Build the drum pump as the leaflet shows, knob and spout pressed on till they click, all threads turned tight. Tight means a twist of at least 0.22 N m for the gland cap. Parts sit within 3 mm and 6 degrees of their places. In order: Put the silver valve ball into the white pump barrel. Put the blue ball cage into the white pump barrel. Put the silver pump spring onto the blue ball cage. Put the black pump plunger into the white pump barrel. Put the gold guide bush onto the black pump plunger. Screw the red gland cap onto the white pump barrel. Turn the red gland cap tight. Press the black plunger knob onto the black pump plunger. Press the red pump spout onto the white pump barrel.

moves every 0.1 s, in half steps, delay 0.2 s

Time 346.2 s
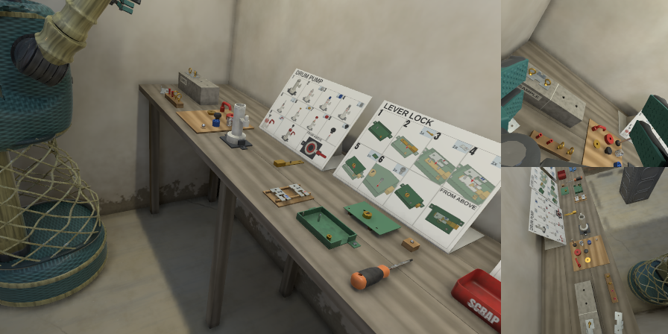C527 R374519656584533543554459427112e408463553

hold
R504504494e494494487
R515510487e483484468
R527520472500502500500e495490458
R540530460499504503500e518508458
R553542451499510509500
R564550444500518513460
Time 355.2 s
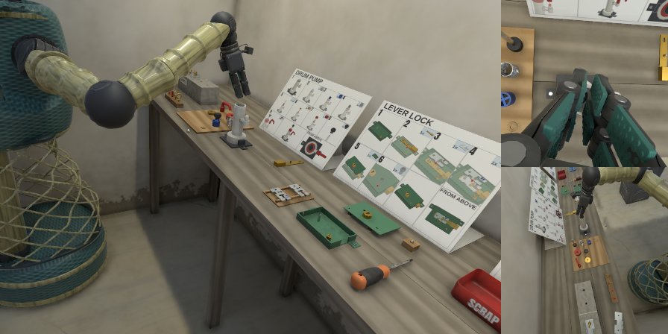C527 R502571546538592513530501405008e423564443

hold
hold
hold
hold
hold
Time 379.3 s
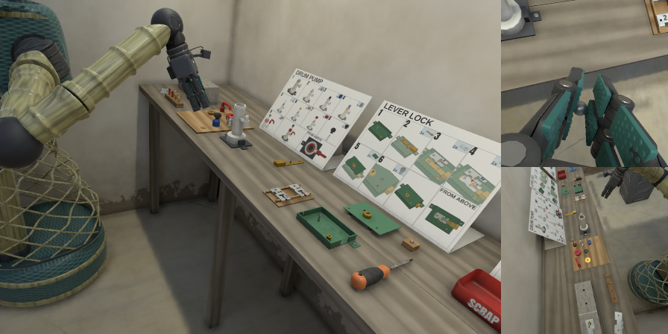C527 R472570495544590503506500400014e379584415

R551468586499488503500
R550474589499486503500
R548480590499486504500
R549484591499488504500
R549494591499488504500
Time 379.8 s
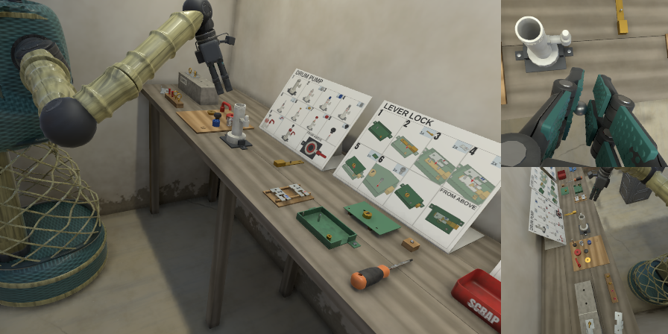C527 R487561518540591507519499402014e405572428

R545506586499488504500
R539522574499490503500
R532536559500492500500
R522542537500494500500
R516542518
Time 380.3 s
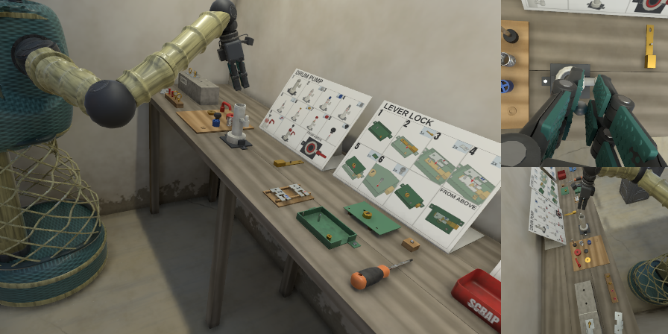C527 R500564540535593510529499404014e423563443

R510532505
R504522499
R501512497
hold
hold
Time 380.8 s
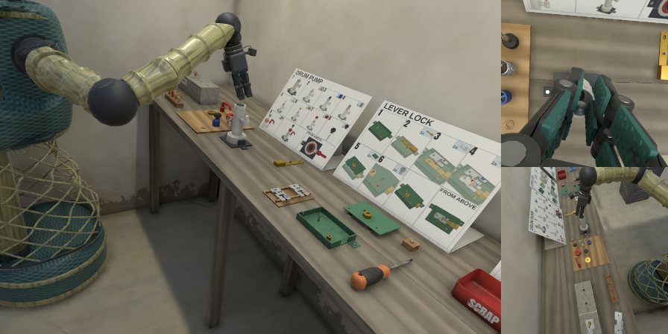C527 R504573544534593511531499405014e425563444

hold
hold
hold
R495496504
R495496504
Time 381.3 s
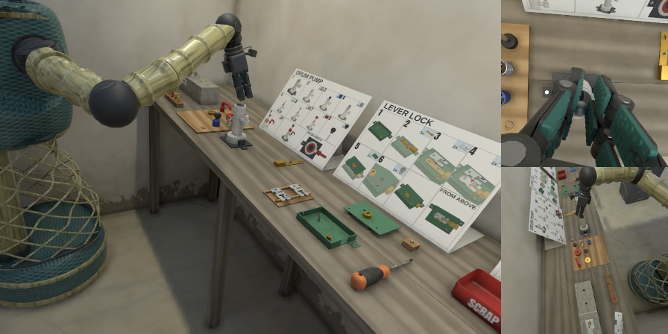C527 R504573544534593511531500405014e425563444

R495498504
hold
hold
hold
R502500499
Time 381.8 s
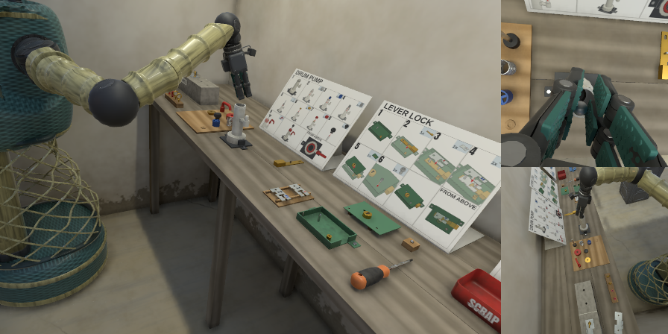C527 R503572545534593511531499405014e425563444

R505502496
R505506496
R503508497
R502506499
R501506502
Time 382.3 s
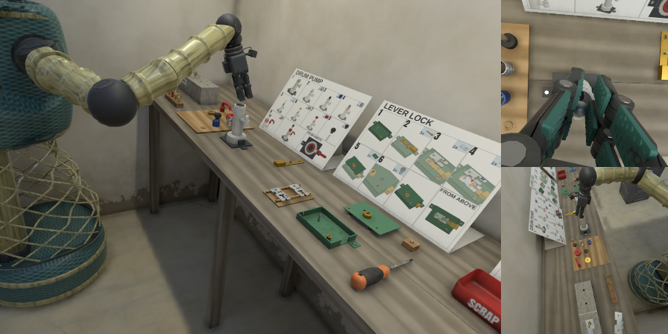C527 R504573544534593511531500405014e424563444

R499506503
R497506503
R497508503
R497508503
R498506501
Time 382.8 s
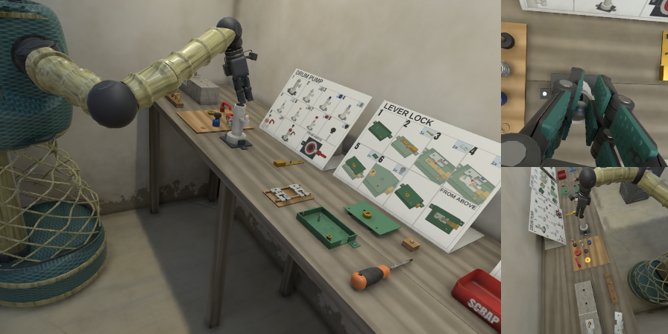C527 R505576544534593511531500405014e424564444

R498504501
R498500501500500500533
hold
hold
hold
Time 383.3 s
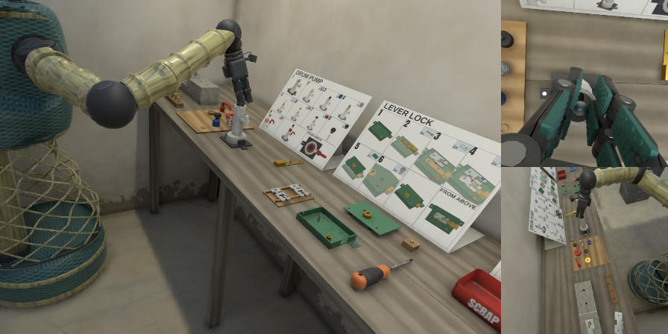C527 R504577544534593511531500405024e424564443

hold
hold
hold
hold
R500500500
